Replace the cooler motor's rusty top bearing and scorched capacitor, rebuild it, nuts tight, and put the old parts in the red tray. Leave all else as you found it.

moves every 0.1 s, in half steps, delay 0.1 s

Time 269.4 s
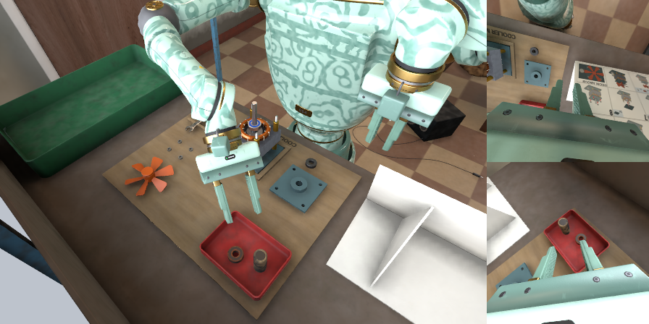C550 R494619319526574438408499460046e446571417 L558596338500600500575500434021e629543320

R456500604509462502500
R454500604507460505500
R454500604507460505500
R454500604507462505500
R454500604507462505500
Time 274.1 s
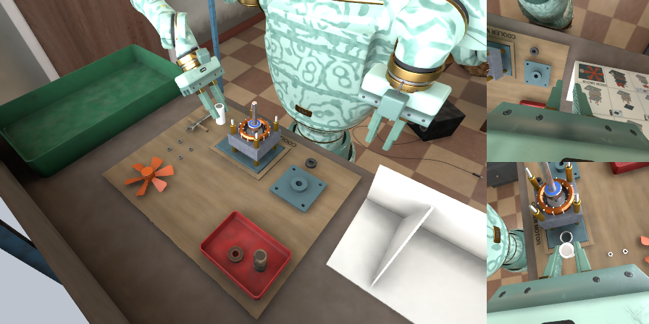C550 R483619389543582462434500425023e428569475 L558595338500600500575500434021e629543320

R527508483
R534510477e498500458
R534512477500500498500e500500457
R525516483
R515518491
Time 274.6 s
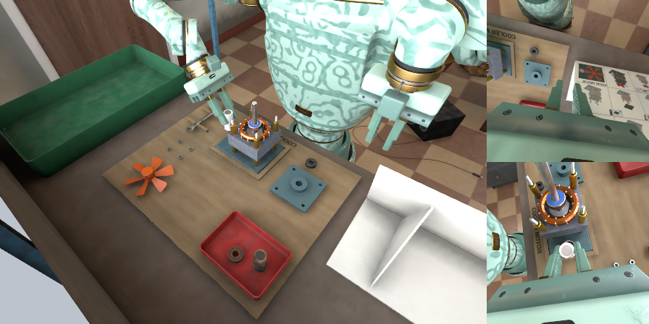C550 R490622384543582462434500425023e428569465 L559595338500600500575500434021e629543320

R508512497
hold
hold
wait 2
R498500502
R498502502
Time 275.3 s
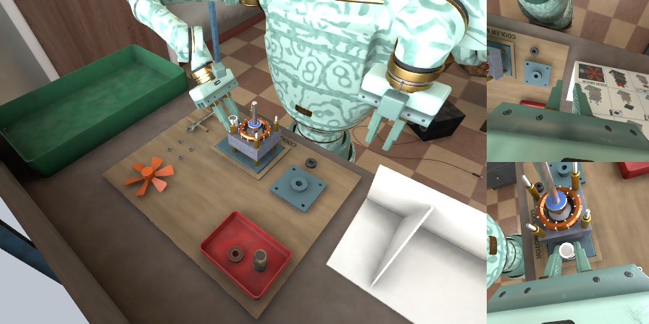C550 R491624383543582462434500425023e428570464 L558596338500600500575500434021e629543320

R500506500
R500508500
R500508500
R500508502500502502500
R500512502
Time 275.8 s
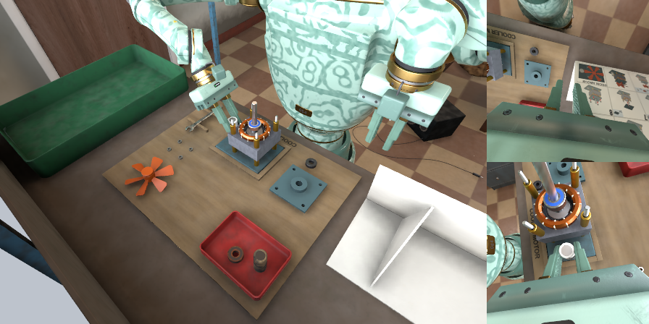C550 R491626383543582462434500425023e428571464 L559595338500600500575500434021e629543320

R500498500500500500500
hold
hold
hold
hold
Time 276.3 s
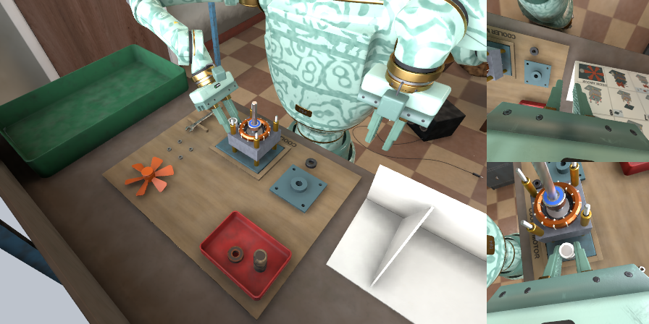C550 R491626383543582462433500425023e428571464 L558595338500600500575500434021e629543320

hold
R500500500
R500506500
R500510500
R500516500
R500518500
R500520500
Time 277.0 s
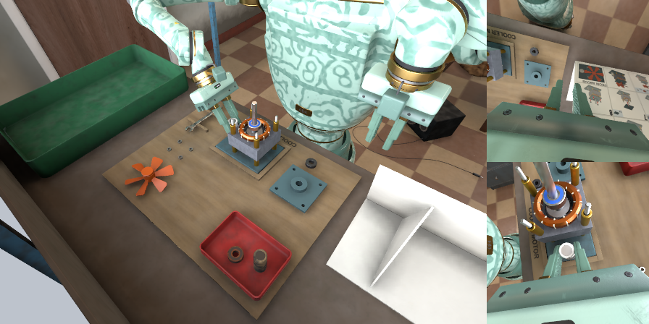C550 R491627383543581461434499425023e428572465 L559595338500600500575500434021e629543320

R500524500
R500528500
hold
hold
hold
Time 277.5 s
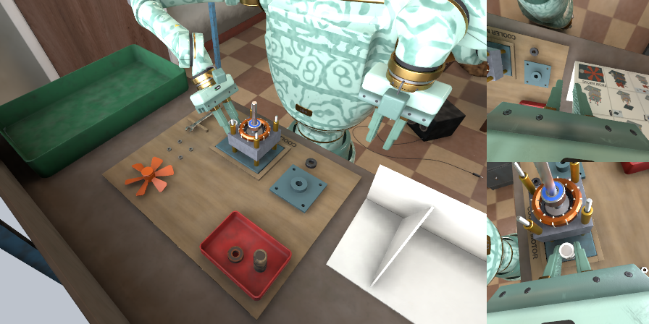C550 R491628383543581461433499425023e428573465 L559595338500600500575500434021e629543320

R500508500502500502516
R500498500
R502492500
hold
hold
hold
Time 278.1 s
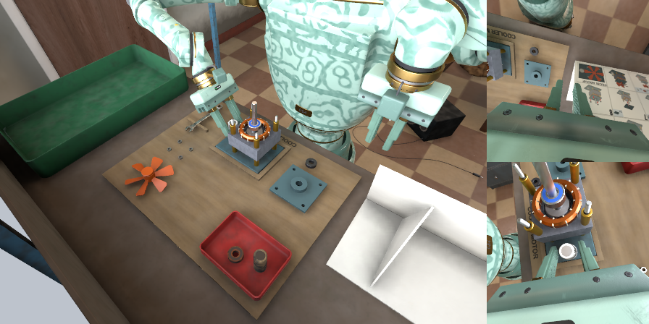C550 R491628383543582462433500425039e428572464 L559595338500600500575500434021e629543320

hold
R492482510 L486512503500500500535
R479462520502498500500 L469528506
R468452534505488505500 L449546509
R462448548508476513500 L435560512
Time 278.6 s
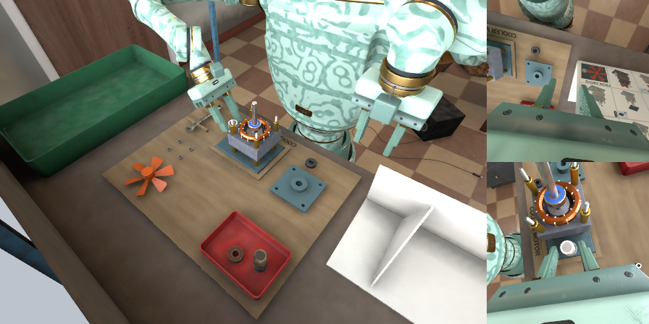C550 R488623386543582463435500424039e428569469 L554600338501600500575500434056e621542318

R459448563514460520500 L425568512
R453450576517444527500 L421572513
R448450583516436534500 L425570514
R446448581513434536500e511438524 L433562512
R444446582509434539500 L449546509
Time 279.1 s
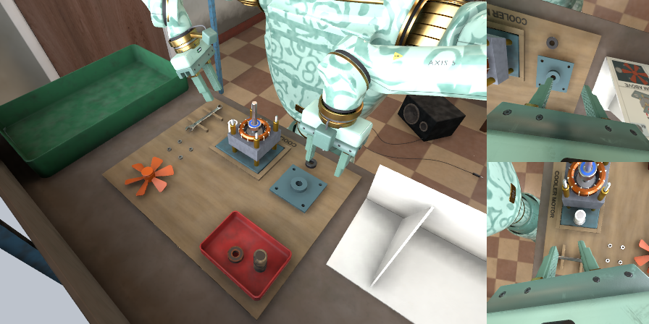C550 R475609404532594490474499404039e430555477 L535618341501600500575499434056e596546312

R443448578505436538500 L465530507
R449454566502444534500 L483514505
R459462554499454529500 L494504503
R470472538500466520500
R478480526499476514500
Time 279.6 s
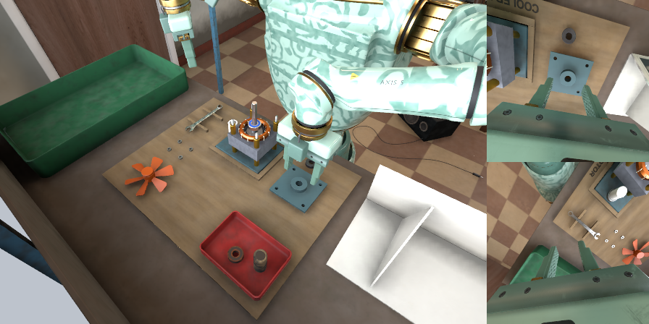C550 R462596422504600500526499403039e434548489 L528623343500600500575500434056e590548312

R488490512499488508500
hold
hold
hold
hold
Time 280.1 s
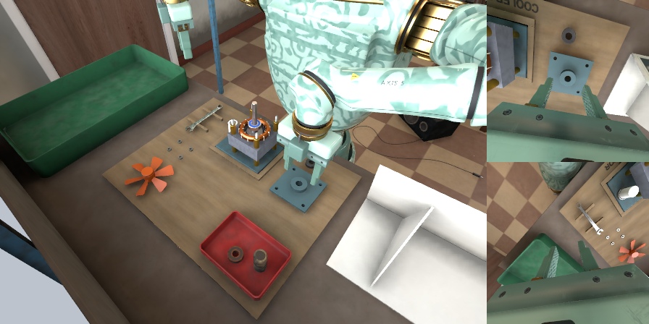C550 R460595423500600500531500405039e435548490 L528623343500600500575500434056e590548312

hold
L502498500
hold
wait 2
L500522500
L500544500
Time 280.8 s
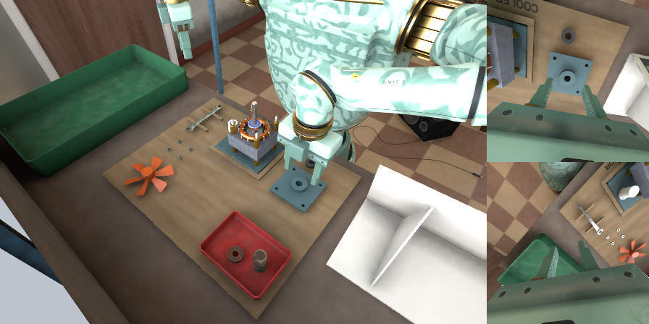C550 R460595423500600500531500405039e435548490 L528625342500600500575500434056e590549312

L500552502
L498544502
L500526502
hold
hold
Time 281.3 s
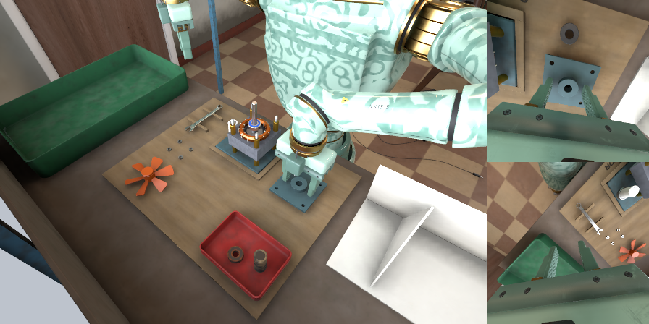C550 R460595423500600500531500405039e435548490 L528634343500600500575500434056e588555311

L500498500
L500500500500500500460
L500500500500500500460
L500498500500500500460
L500498500500500500490
L500498500500500500490
L502498502500500500490
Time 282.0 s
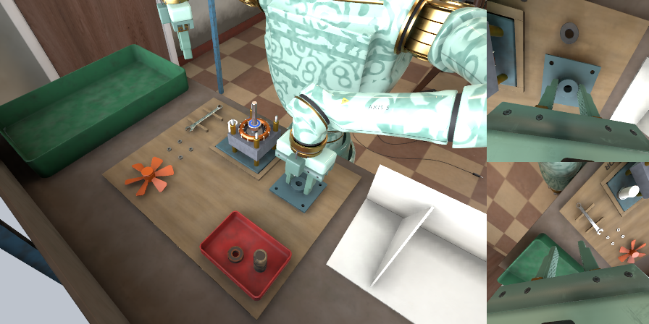C550 R460595423500600500531500405039e435548490 L528634343500600500575500434037e588555311

hold
hold
L500498500
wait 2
L500474502
L497448505
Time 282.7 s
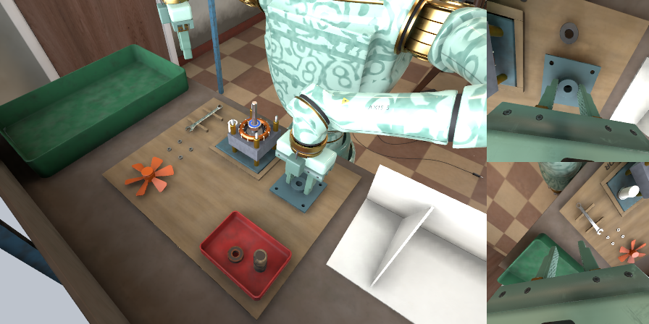C550 R460595423500600500531500405039e435548490 L528633343500600500575500434037e588554311

L487422517
L475406529
L465396539
L461392544
L463396543500502502500
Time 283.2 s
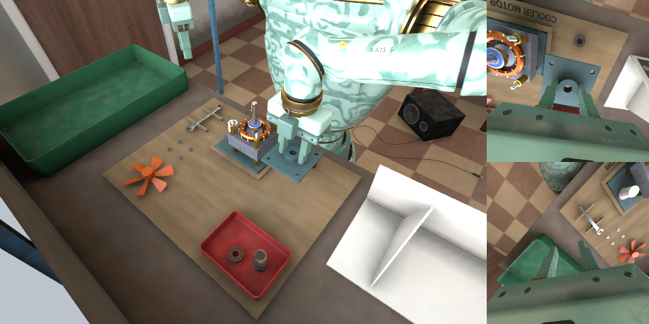C550 R460595423500600500531500405039e435548490 L520605351501600500575499434037e583537317

L467404541
L473426531
L482450522
L490474510
hold
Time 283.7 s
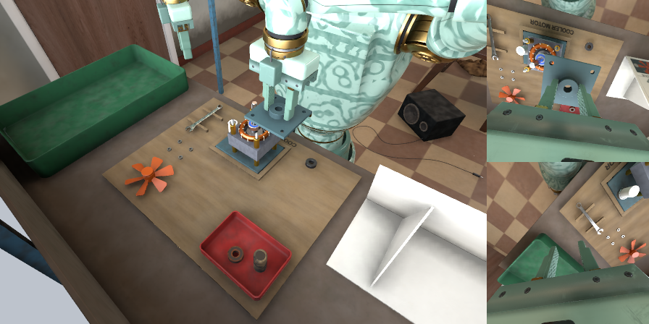C550 R460595423500600500531500405039e435548490 L515591357500600500575500434037e578526324

hold
hold
hold
L491498516
L480498532
L472498544
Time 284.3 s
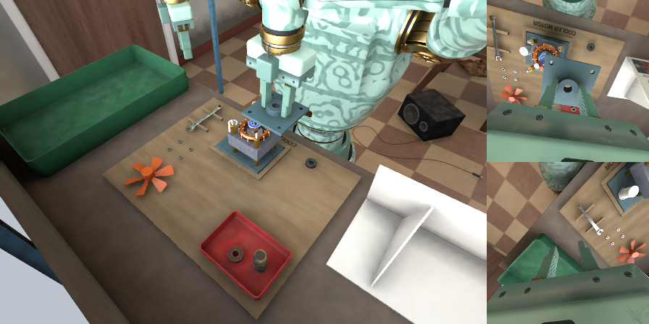C550 R460595423500600500531500405039e435548490 L512591361500600500575500434037e575525326

L468498547
L468498547
L472500544
L478506535
L488512521
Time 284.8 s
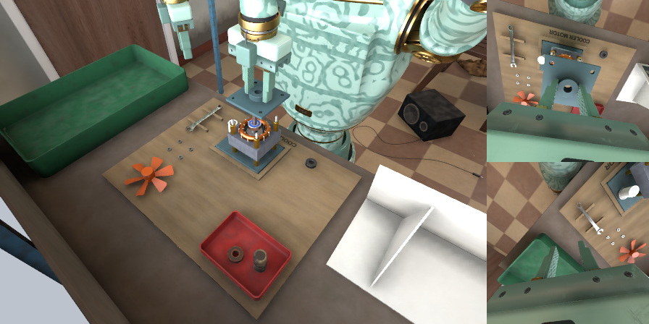C550 R460595423500600500531500405039e435548490 L505592371500600500575500434037e564523332

L496510509
L500502502500498500500
hold
L500498502500500500500
hold
hold
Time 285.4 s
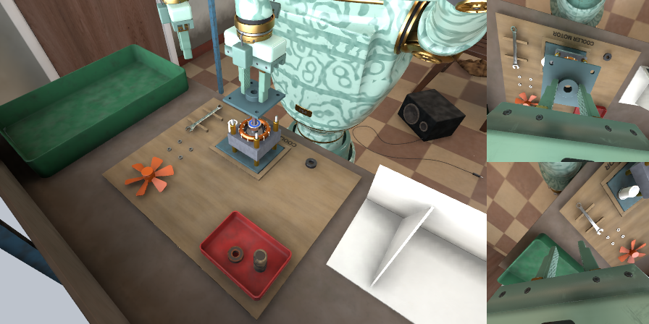C550 R460595423500600500531500405039e435548490 L504594372500600500575500434037e563524333

L502500500
L502504500
L500508500
L500508502
L500508502
L502508500
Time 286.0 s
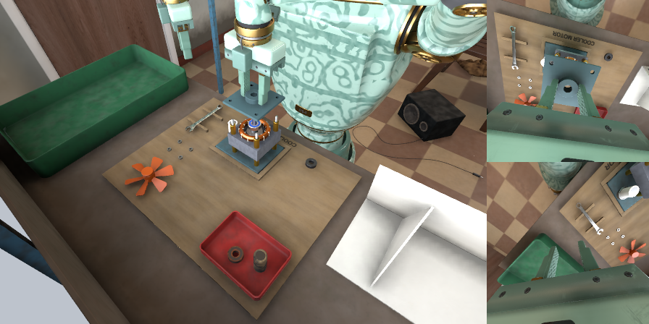C550 R460595423500600500531500405039e435548490 L504596372500600500575500434037e562525332

L502508500
L500508500
L500508502
L502506502
L502506500
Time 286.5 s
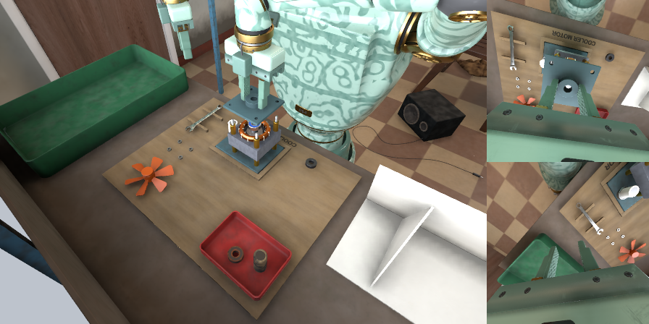C550 R460595423500600500531500405039e435548490 L504598372500600500575500434037e561526332

L500508500
L500508502
L502508502
L502508500
L502508500
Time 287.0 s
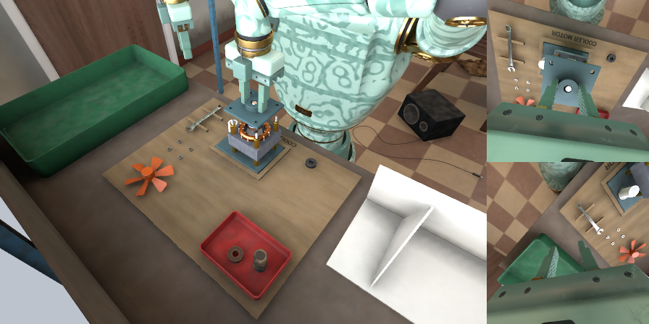C550 R460595423500600500531500405039e435548490 L504601372500600500575500434037e560528331

L500508502
L500508502
L500508502
L502508500
L502508500
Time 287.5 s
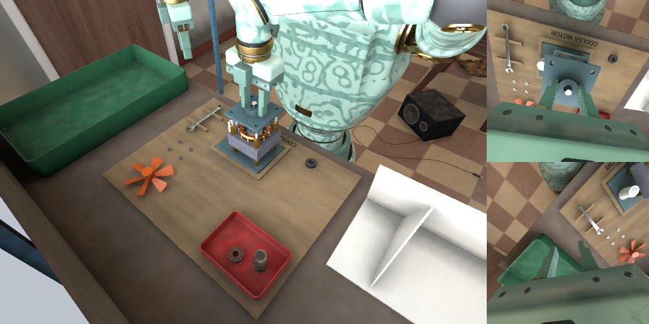C550 R460595423500600500531500405039e435548490 L504604373500600500575500434037e560529331

L502510500
L502510502
L500510502
L500508500
L500508500
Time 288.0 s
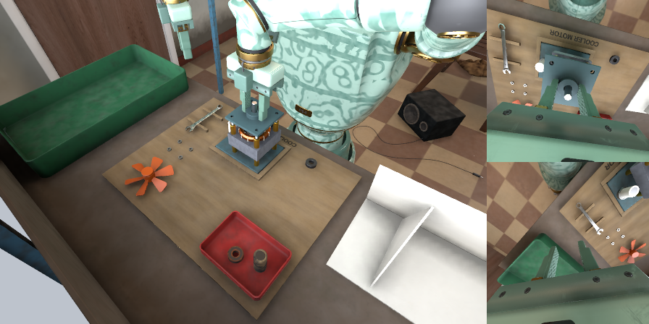C550 R460595423500600500531500405039e435548490 L504607372500600500575500434037e559531330

L502510500
L502510502
L500510502
L500510500
L500508500
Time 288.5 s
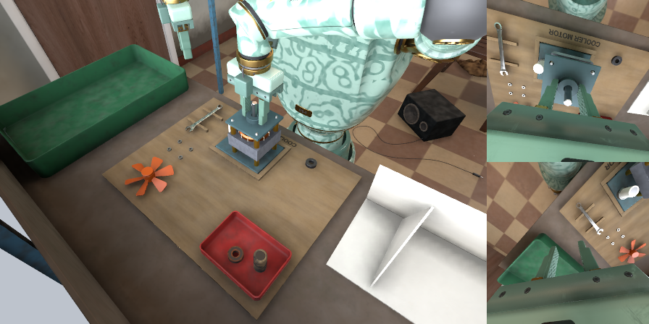C550 R460595423500600500531500405039e435548490 L504610372500600500575500434037e558532330

L500498500
hold
hold
hold
hold
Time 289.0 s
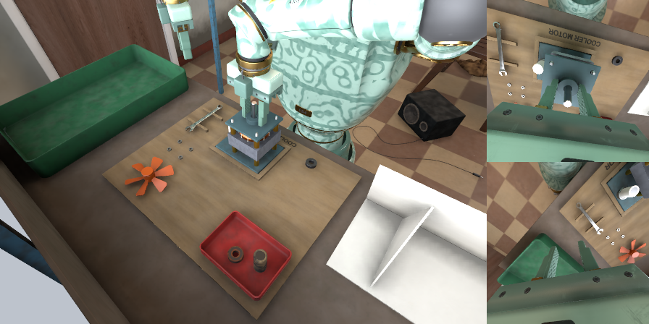C550 R460595423500600500531500405039e435548490 L504610372500600500575500434037e558532330

hold
L502500502
L502504502
L500508502
L500512502
L500514502
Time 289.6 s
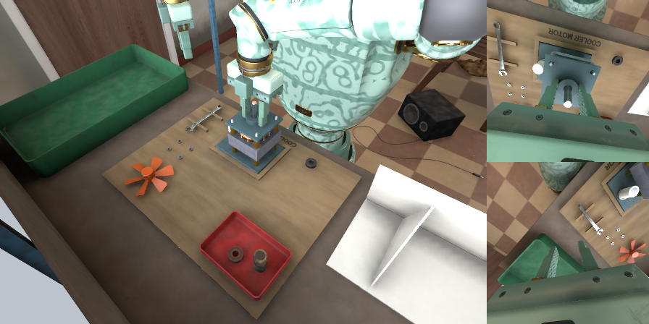C550 R460595423500600500531500405039e435548490 L504611372500600499575500434037e558532330

L500516502
L502520502
L502522502
L502524500
hold
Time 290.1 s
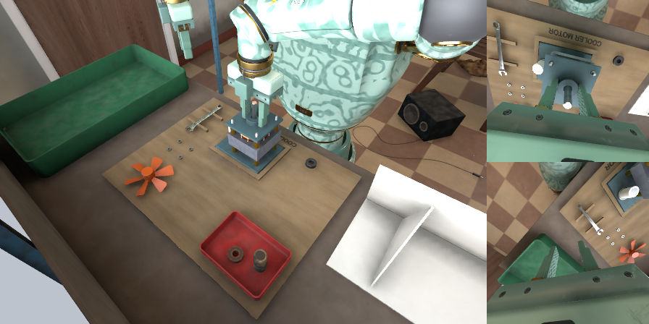C550 R461595424500600500531500405039e435548490 L504611372499600499575500434037e558533330

hold
hold
L502510502502500498515
L502498502
L502496502
L502496500
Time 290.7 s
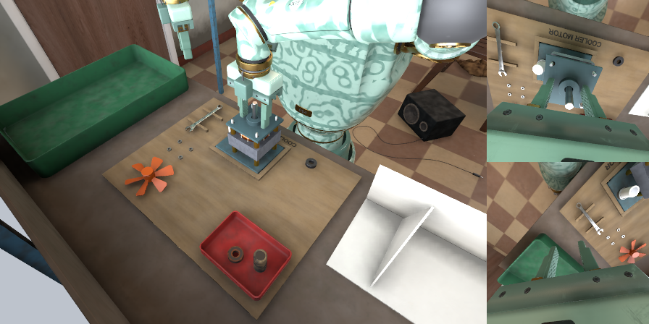C550 R460596423500600500531500405039e435548490 L504611372500600500575500434052e558532330

hold
hold
hold
R501512484500498500485 L500478502
R503528461500494500500 L502454502
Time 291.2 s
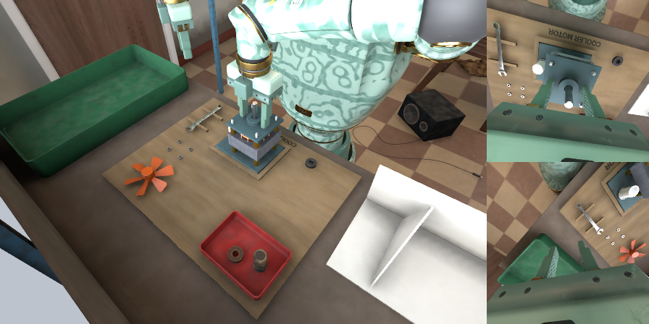C550 R460596422500600500531500405024e434548489 L504609373500600500575500434052e558531330

R502544436500490500500 L502432500
R502556420500486500500 L504420497
R502564410498486500500 L515422491
R503568404498484500500 L533438482
R502568402498484500500 L555468467
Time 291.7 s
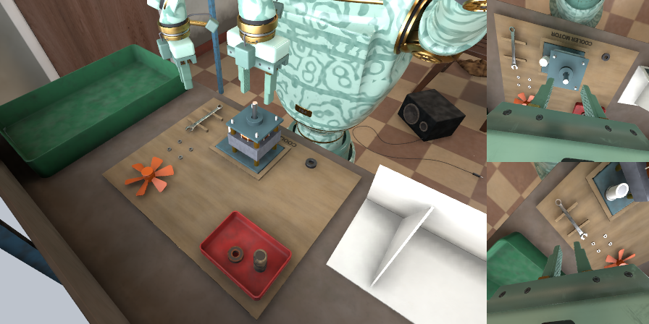C550 R461611401500600501542501409024e431549466 L507590370500600500575500434052e567522332

R503568404498484500500 L571494456500500500500
R501566408498486500500 L584508448
R503560416498486500500 L591512442
R502544435498488500500 L597514441
R502530457 L597514441
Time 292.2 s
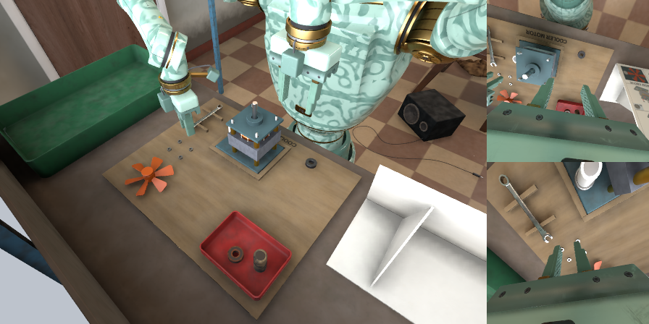C550 R461628379501600501554501416024e433557443 L529591357499600500575501434052e592526322

R500514478498496500500 L597512441
R501504494498498500500 L595512442
L591512444
L582512448
L564510460
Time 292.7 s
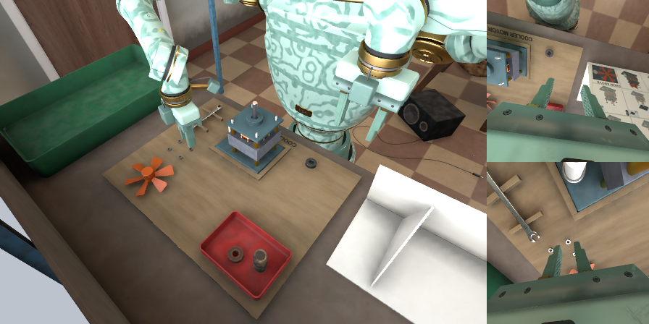C550 R461630376500600500555500416024e434558441 L553594342499600501575501434052e623539320

L544506474
L522502488
hold
hold
L500500500
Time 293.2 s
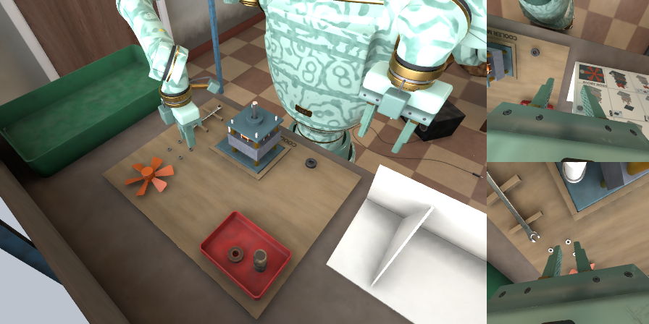C550 R461630376500600500555500416024e434558441 L559595338500600501575500434052e629543321

R500502500
R500516500
R500530500500498500500
R500536500
R500532500
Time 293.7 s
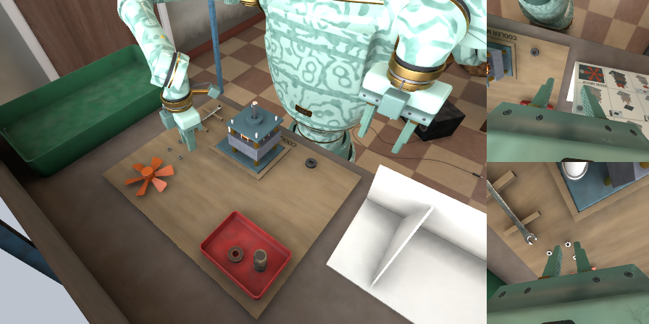C550 R461635376501600500555500417024e434561440 L559595338500600501575500434052e629543321

R500520500
hold
hold
hold
R502498502500498500476
hold
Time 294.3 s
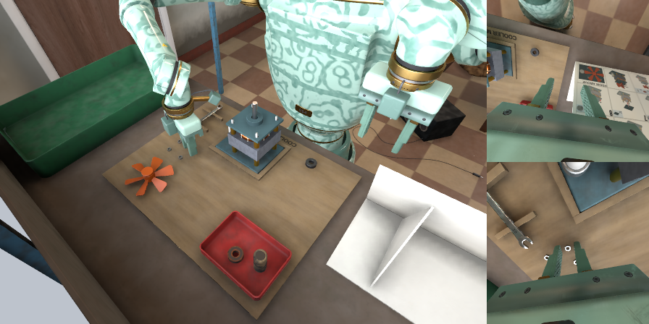C550 R461638376500600500556500417019e434562439 L559595338500600500575500434052e629543321

hold
hold
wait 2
R500480500
R502460500
R514444499
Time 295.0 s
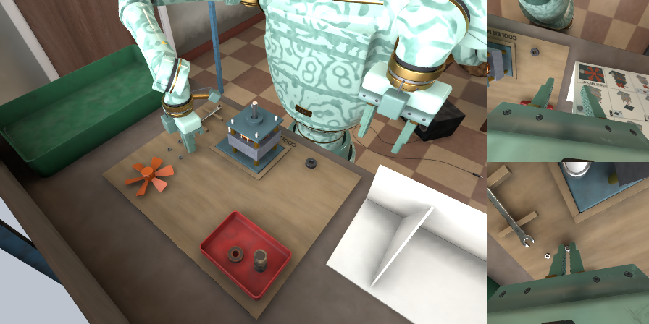C550 R461632375500600500556500417009e434560440 L559595338500600500575500434052e629543321

R532434498
R550426493500502500500
R562422493
R568420492
R568422492
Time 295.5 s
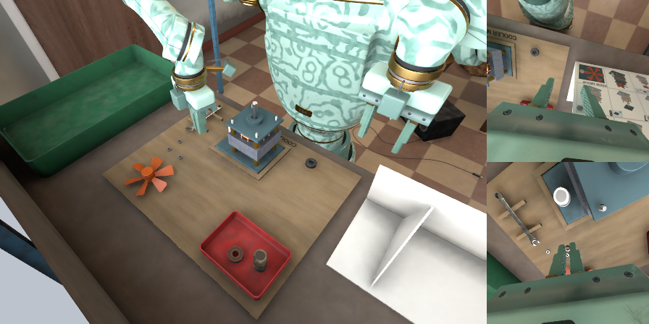C550 R474614374500600500555500417009e438549435 L559595338500600501575500434052e629543321

R568432492500502500500
R568444492
R556464494
R540480495
R520492498
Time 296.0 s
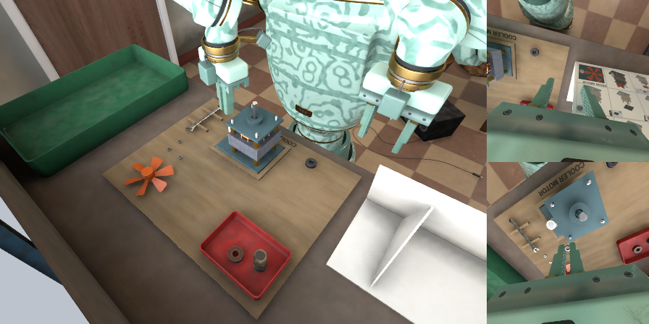C550 R490601371500600500555500416009e445542428 L559595338500600500575500434052e629543321

hold
hold
hold
R502512500
R502524500
R500530500
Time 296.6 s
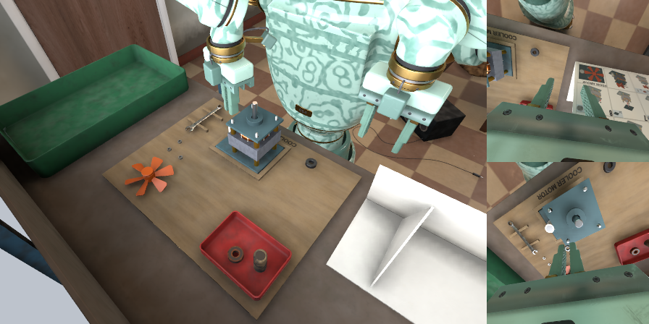C550 R490604371500600500555500416009e445543427 L559595338500600500575500434052e629543321

R500526500
R500516500
hold
R500500502
hold
hold
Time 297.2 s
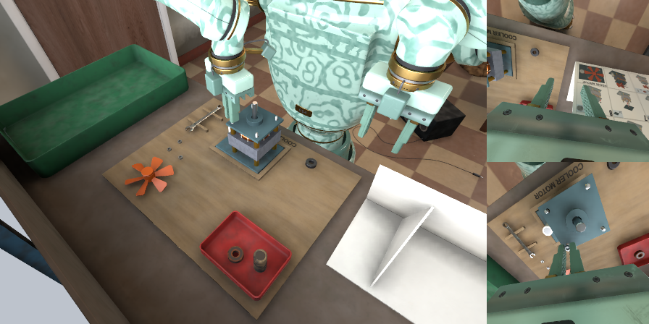C550 R490608371500600500555500416009e444545426 L559595338500600501575500434052e629543321

hold
R500500500
R500504500
R500506500
R500506502
R500506502
R500506502
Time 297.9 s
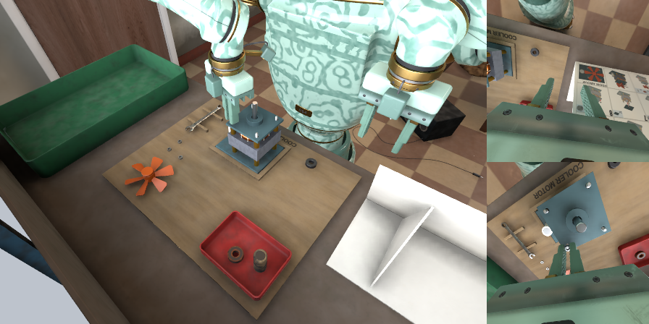C550 R490609371500600500555500416009e444546426 L559595338500600501575500434052e629543321

R500506500
R500498500
hold
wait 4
R500500500500546500500
R500500500500592500500
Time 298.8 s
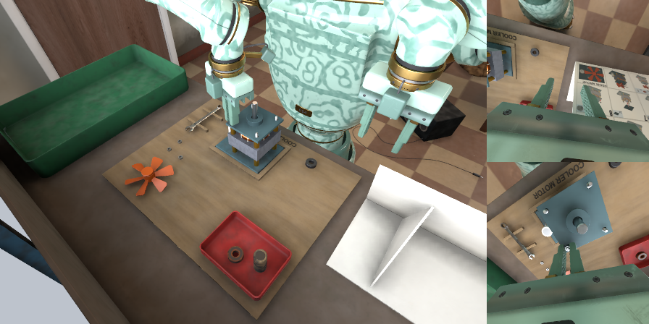C550 R490610371500600500552500414009e444547426 L559595338500600500575500434052e629543321

R500500500500610500500
R500500500500610500500
R500500500500612500500
R500500500500612500500
R500500500500612500500
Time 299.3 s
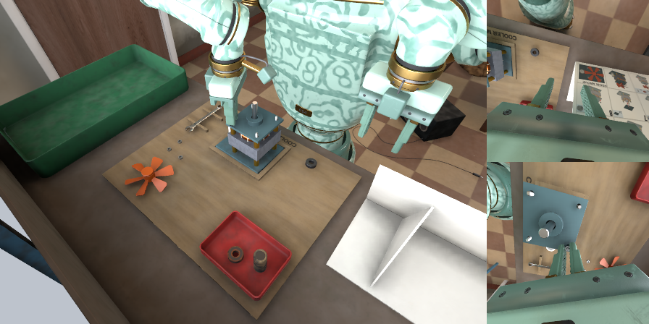C550 R490610371500600500454500411009e443550426 L559595338500600500575500434052e629543321

R500500500498610500500
R500500498498612500500
R500500498500612500500e495528497
R500500498500612500500
R500500498498610500500
